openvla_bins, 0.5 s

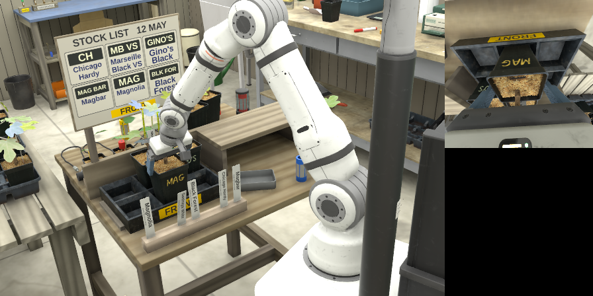R -160 48 1432, -18 63 75, -83 31 -46, 99. Base. Camera 822, -7 -89 -45

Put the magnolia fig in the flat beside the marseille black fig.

129 140 135 128 128 128 255 128 128 128
